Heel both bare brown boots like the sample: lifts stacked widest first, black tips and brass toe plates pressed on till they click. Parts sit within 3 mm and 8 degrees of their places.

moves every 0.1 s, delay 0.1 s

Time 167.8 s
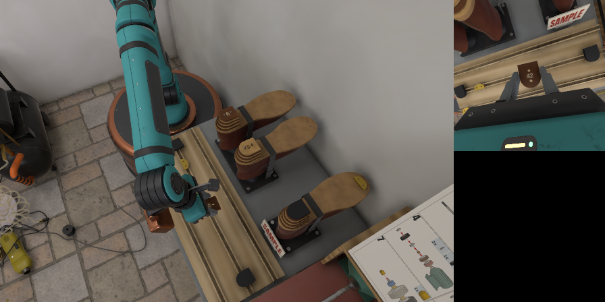C560 R491698331541589518540500408042

R527453538500496500500
R528455539500497499500
R530458541501497499500
R533466544501497499500
R535474546
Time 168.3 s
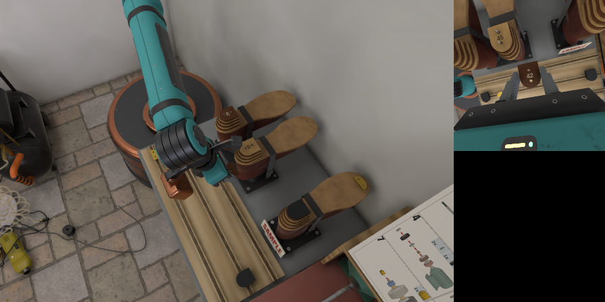C560 R503679348540589520545500411042

R534485546500498500500
R530493542
R521502530
R512507518
R505507508
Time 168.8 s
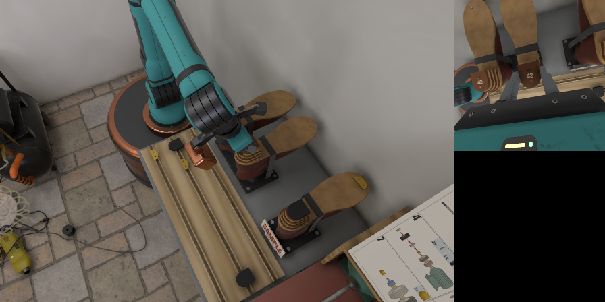C560 R516675365540589521547500412042

hold
R500500501
hold
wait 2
R500500501500500499490
R500501501500501499500
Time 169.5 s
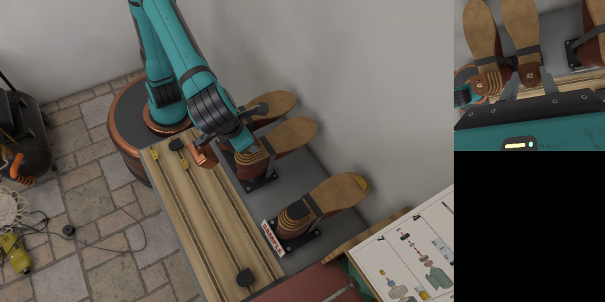C560 R516677365540589521547500412042

R500502501
R499503501
R499505501
R499506501
R500506501
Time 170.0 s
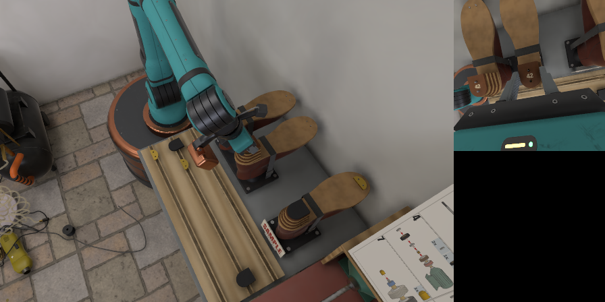C560 R516679365541589521546500411041

R500505501500500500510
R500502501500500500509
hold
R500499501
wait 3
R495494501
R488489501
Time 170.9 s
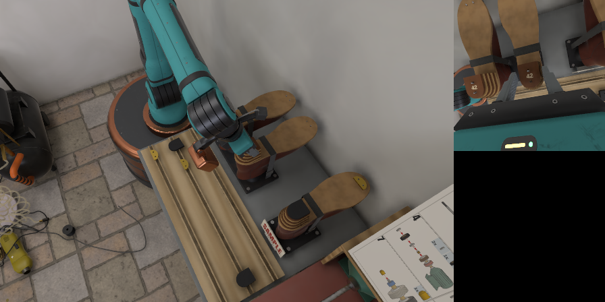C560 R516681365541589521546500411050

R473485505
R459486510500499500500
R447496517
R443509522500498500500
R445525526500498501500
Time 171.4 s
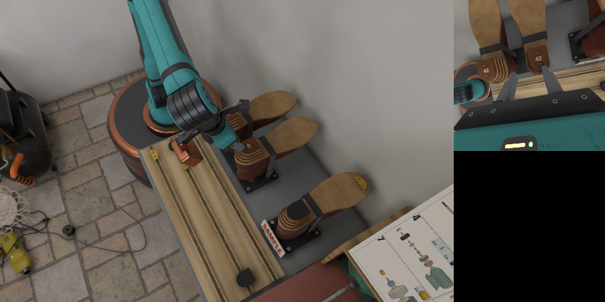C560 R504677368541589521547500412050

R449536528500497501500
R452543528500497501500
R454545529500497501500
R455546529500497501500
R456546529500497501500
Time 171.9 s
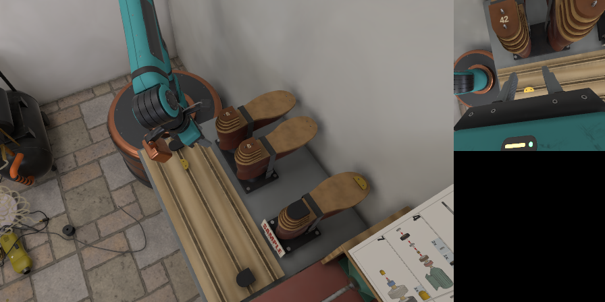C560 R482691379540589523550500413050

R457547528499497501500
R457547527500497501500
R460546525
R465543522500499501500
R475534517
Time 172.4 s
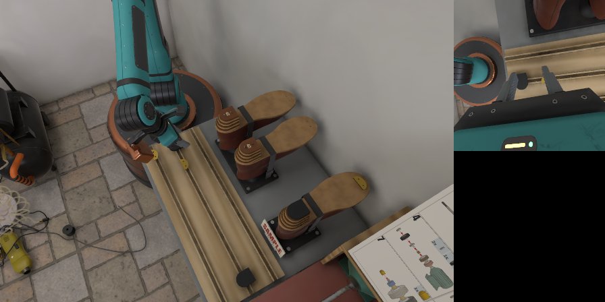C560 R463712391539589525553500415050

R485525511
R493513505
hold
hold
hold
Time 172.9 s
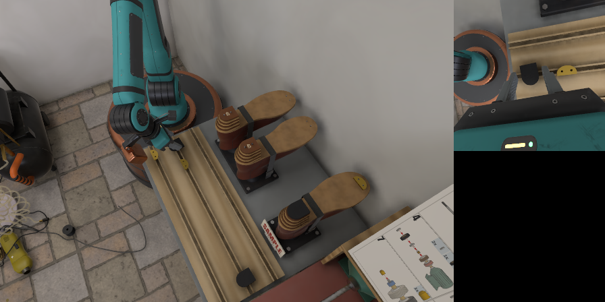C560 R456723395539589524554500416050

R500506502
R499512503
R499515503
R499512502
hold
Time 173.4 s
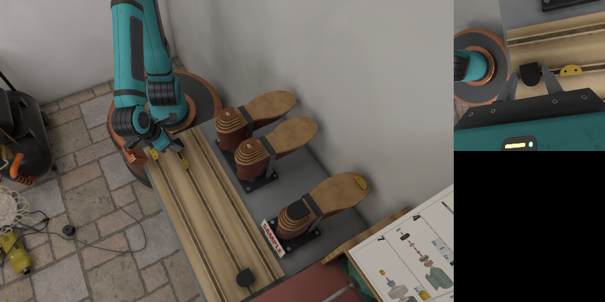C560 R456727396538589525554500416050

R500502501
hold
R500500501500500500478
hold
R500499501
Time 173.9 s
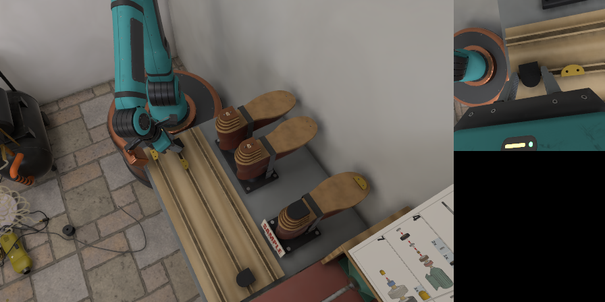C560 R456728396538589525554500416039

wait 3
R500493501499500500508
R502486501
R506473499
R510461498
R515450495
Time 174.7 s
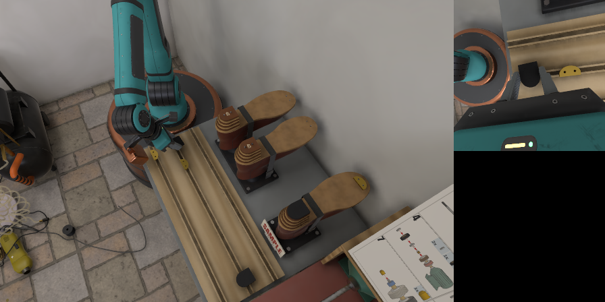C560 R456724396538589524554500416039

R520443495501501500500
R523441494501502500500
R525441494
R527442494500502499500
R530443495500503499500
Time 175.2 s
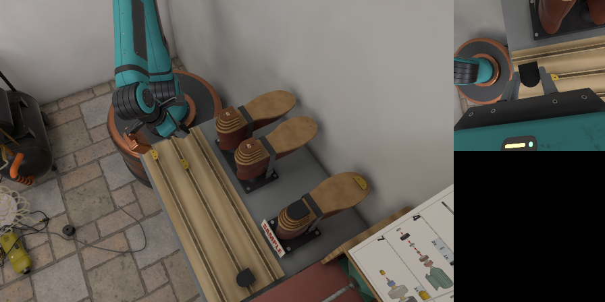C560 R465701393538590523552500415039

R532447496
R533454498500502499500
R531464499500502499500
R529474501
R535481503501502499500
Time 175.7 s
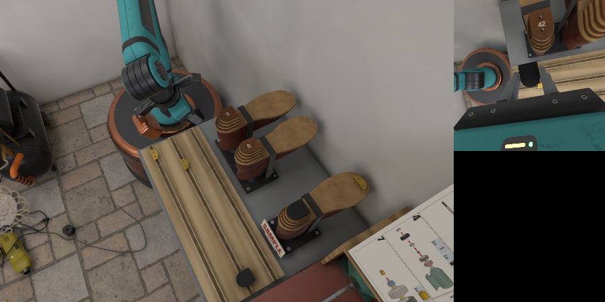C560 R478679391539590522549500413039

R543486505
R549491506
R548497506
R535504505
R521508503
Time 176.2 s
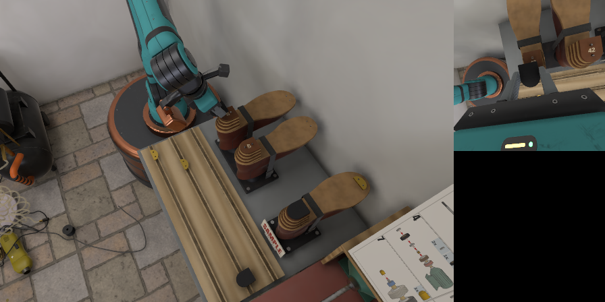C560 R496674393539589522548501412039

R508507502
hold
hold
R500499501
hold
R500499501500501500490
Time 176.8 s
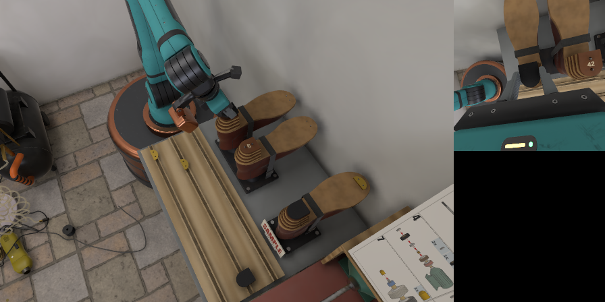C560 R502677393540589522548500412039

R499500501
R499501501
R499502501
R499504500
R499504500
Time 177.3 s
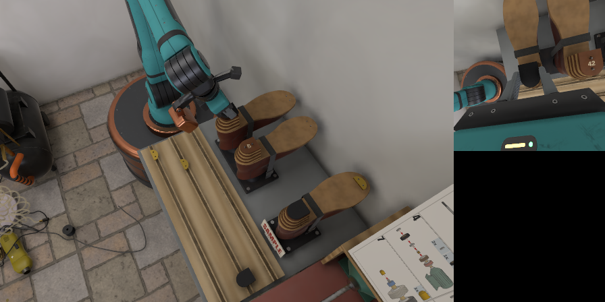C560 R502677393540589522547501412039

R500504501
R500502501
R500502501499500500500
hold
hold
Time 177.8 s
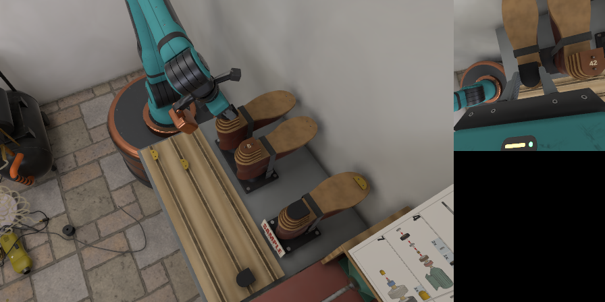C560 R502678393540589522547500412039

hold
R500504501
R500506501
R500508501
R500510501
R500510501
R500509501
R500506501
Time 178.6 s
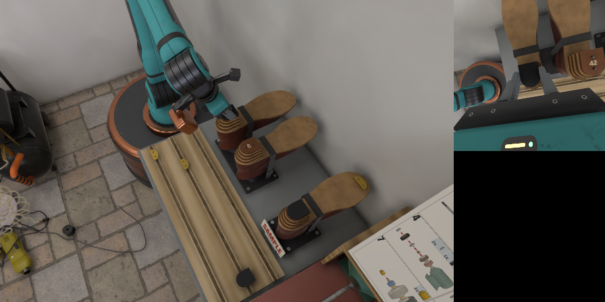C560 R502679393541589521547500412039

R500503501
R500500501
R500498501
R500497501
hold
hold
R500497501500500500515
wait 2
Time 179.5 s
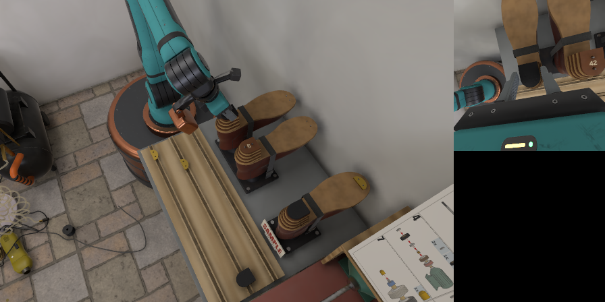C560 R502678393540589521547500412054

hold
R499496499
R498490497
R497485486
R496481471
R497485453500500500496
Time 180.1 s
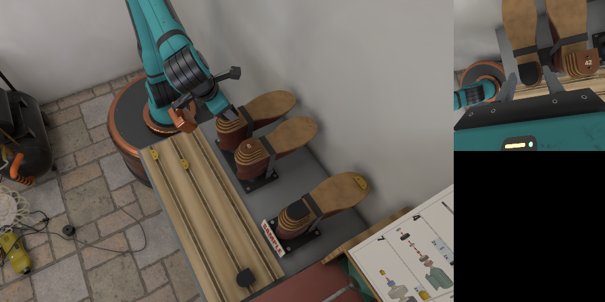C560 R501676392540589521547500412054

R500494441
R502506436
R503516435500499500500
R504523437
R505528439500499500500
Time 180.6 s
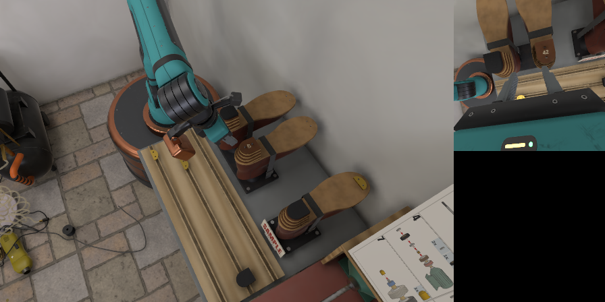C560 R502675367540589522547500412050

R507531441
R508533442499499500500
R509534442499499500500
R509534442
R510534442500499500500
